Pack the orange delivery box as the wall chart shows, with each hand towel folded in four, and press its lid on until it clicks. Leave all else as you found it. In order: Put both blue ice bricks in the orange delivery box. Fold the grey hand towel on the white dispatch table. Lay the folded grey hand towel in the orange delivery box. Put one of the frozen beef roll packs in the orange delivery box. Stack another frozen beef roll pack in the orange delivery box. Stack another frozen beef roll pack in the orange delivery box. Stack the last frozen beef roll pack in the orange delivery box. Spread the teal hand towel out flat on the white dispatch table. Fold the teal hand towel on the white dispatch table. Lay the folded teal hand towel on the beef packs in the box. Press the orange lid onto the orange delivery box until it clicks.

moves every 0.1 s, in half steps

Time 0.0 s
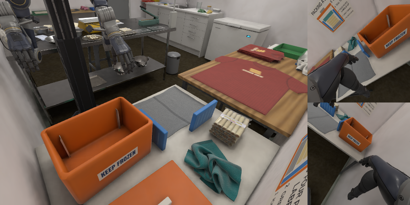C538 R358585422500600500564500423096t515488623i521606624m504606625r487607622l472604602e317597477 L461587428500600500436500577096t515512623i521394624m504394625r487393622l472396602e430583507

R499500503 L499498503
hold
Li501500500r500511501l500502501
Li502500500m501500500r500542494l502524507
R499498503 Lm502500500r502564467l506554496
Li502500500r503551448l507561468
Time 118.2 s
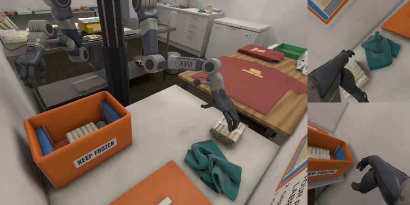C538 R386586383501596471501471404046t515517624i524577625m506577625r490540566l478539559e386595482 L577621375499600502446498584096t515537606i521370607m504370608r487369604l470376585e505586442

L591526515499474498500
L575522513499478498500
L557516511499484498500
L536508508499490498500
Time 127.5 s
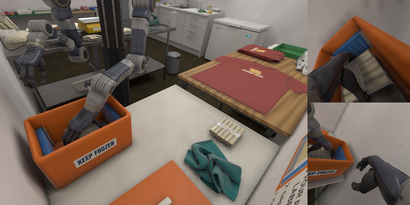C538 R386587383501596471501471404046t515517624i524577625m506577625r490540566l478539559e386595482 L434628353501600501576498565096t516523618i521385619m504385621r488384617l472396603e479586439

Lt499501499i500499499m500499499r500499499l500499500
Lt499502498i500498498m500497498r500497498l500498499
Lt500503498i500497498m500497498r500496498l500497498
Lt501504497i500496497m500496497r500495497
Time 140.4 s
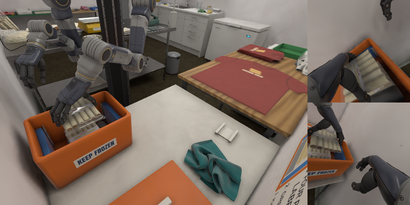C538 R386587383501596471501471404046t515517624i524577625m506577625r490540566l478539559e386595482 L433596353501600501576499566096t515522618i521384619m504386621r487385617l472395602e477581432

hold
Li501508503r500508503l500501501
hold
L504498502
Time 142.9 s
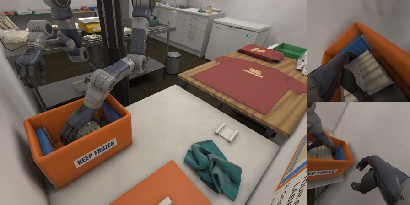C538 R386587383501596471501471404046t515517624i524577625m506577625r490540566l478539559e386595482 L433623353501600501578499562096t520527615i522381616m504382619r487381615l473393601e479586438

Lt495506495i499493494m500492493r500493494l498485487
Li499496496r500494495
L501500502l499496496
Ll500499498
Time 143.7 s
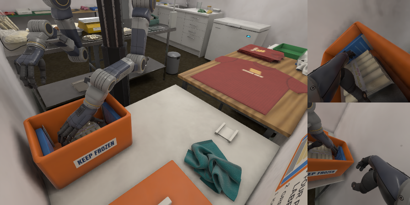C538 R387586382501596471501471404044t515517624i524576625m506576625r490540566l478539559e385595480 L433622353501600501578499563096t515532610i521374611m503374612r487374608l471381590e479585438

R533482469507510500500t500505500i500495500m500495500 L506452501500496500500
R544474454510512501500t500504500i500498500m500498500 L511436502498492501500
R557468441512516500500t500510498i499495499m500495499r500500498l501500499 L522418505496488505500
R565462434513520498500t500502500i500498500m500499500r500501500l501500501 L534408509496484505500
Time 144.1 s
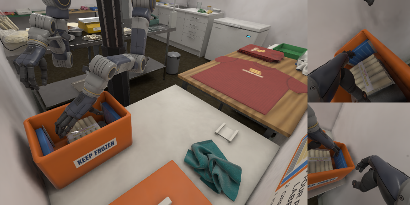C538 R396581372498598478492478403031t515524624i524571625m506571625r490540566l478539559e372593456 L436608353499600499574501567096t515532610i521374611m503374612r487374608l471381590e479585437

R568456429515520497500t500498500i500501500m500501500r500500501 L545406511494480506500e499500498
R570454428515520497500r500500501 L553408511493478507500
R570456431514522496500 L554410513493476507500
R570460431514520496500 L555408512492476505500
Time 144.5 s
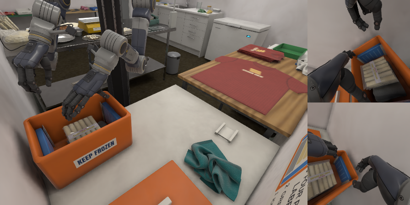C538 R411573357498600491475491404034t515523624i524572625m506571625r490540566l479539560e375577424 L446588355494600493562509578096t515532610i521374611m503374612r487374608l471381590e480585437

R568472429511518495500 L556408513492476505500
R567486430509516496500 L555410512492476505500
R563500432506510498500 L553410511492476505500
R561508436503506498500 L554412513492476505500
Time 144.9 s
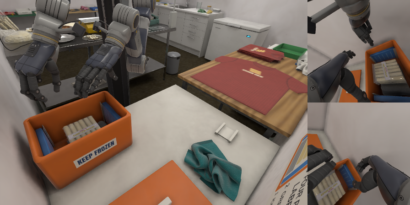C538 R426569341499600500464499407034t515522624i524572625m506572625r490540566l479539560e388563410 L459568357492599485546517587096t515532610i521374611m503374612r487374608l471381590e481583433

R551512446 L556420513491476504500
R539512458 L561434513492476503500
R523510473 L565454515492478503500
R510506486 L568474516492478503500
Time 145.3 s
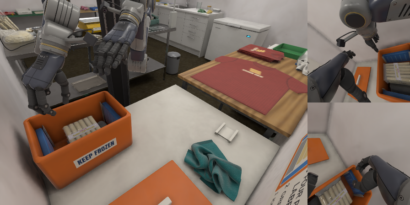C538 R435572332500600501463501407034t515522624i524572625m506572625r490540566l479539560e396555407 L472554359492597477529525593096t515532610i521374611m503374612r487374608l471381590e483579428

R504502495 L562492515491482501500
L553504511493486500500
L536506508497490499500
L519502504
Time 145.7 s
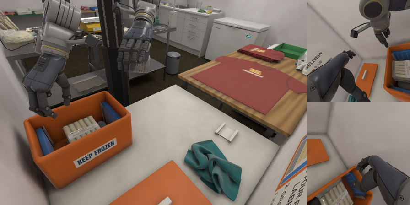C538 R436572331500600500463500407034t515522624i524572625m506572625r490540566l479539560e397555407 L484554361494596471518529594096t515532610i521374611m503374612r487374608l471381590e486581430

L507502503500498500500
hold
hold
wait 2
Ll499498498
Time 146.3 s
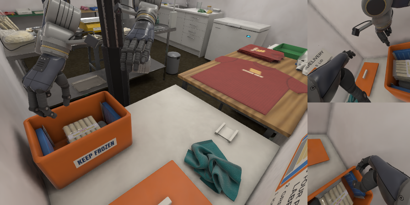C538 R436572331500600500463500407034t515522624i524572625m506572625r490540566l479539560e397555407 L485554361495596471517529594096t515532610i521374611m503374612r487374608l471380590e486582431

L497498502
hold
L497498502
hold
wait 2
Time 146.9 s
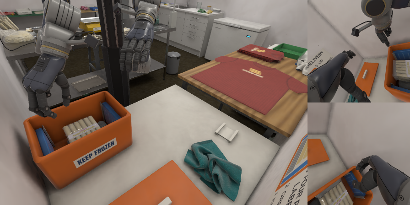C538 R436572331500600500463500407034t515522624i524572625m506572625r490540566l479539560e397555407 L485554361495596471517529594096t515532610i521374611m503374612r487374608l470378588e486581431

B501502506
B504505517
B506509530
B509513541
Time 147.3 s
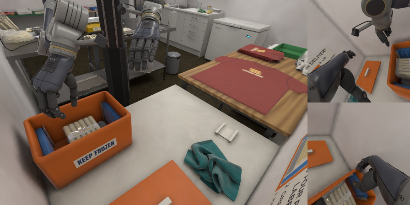C538 R445572330500600500468500405034t515522624i524572625m506572625r490540566l479539560e403555404 L492554362496596471512529595096t515532610i521374611m503374612r487374608l470378588e491581432

B511516551
B512518560
B513521567
B514523572
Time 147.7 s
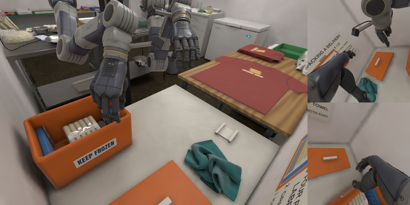C538 R483572329500600500485500401034t515522624i524572625m506572625r490540566l479539560e428555395 L524554369501596471495529596096t515532610i521374611m503374612r487374608l470378588e509581438

B515523574
B515523575
B514523575
B513522572
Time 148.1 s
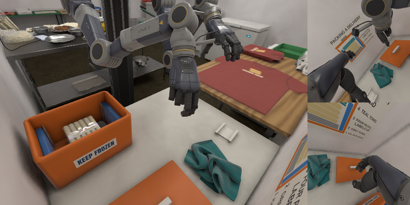C538 R531572339500600500508500400034t515522624i524572625m506572625r490540566l479539560e461555390 L561554388508596472473529592096t515532610i521374611m503374612r487374608l470378588e531581451

B513521566
B512519559
B510515550
B508512540
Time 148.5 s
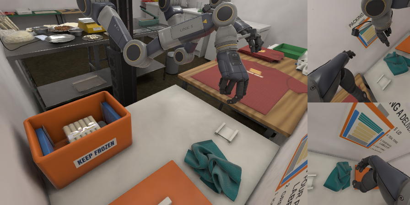C538 R566572355499600500526500404034t515522624i524572625m506572625r490540566l479539560e488555392 L587554409513596474457529585096t515532610i521374611m503374612r487374608l470378588e545581465

B506509529
R492498498 B504505518
hold
hold
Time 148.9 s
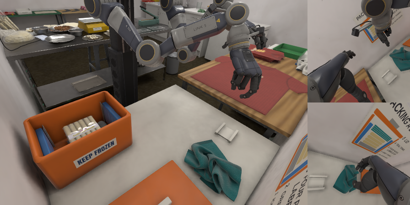C538 R577572362500600500532500405034t515522624i524572625m506572625r490540566l479539560e497555394 L594554416514596474452529582096t515532610i521374611m503374612r487374608l470378588e550581470

B500500500
R497504502 L498504501
R501516504e503514501 L502518503e500518500
R501532502e503532501 L499534503e502534499
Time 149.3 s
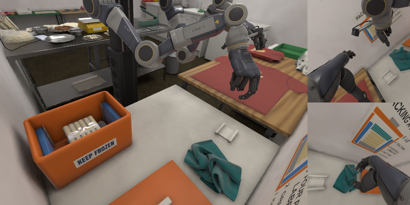C538 R576574361500600500532500405034t515522624i524572625m506572625r490540566l479539560e497557394 L594556416515596475452529582096t515532610i521374611m503374612r487374608l470378588e549583470

R498546501e501542502 L498544501e500544500
R497550499e498544501 L497548499e496546505
R496546501e500542500 L496546501e496544505
R496538501e500538500 L496540501e500540500
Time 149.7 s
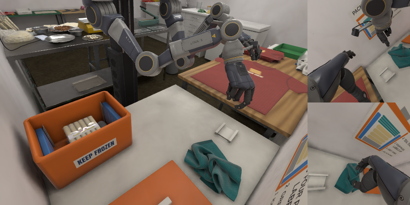C538 R577585361500600500532500405034t515522624i524572625m506572625r490540566l479539560e497567394 L594566416514596475452529582096t515532610i521374611m503374612r487374608l470378588e549593471

R497538502e502538499 L497538502e502538499
R498538501e502538499 L498538501e501538497
R498538501e503538501 L498538501e501540497
R497536499e503538501 L498536501e503538498
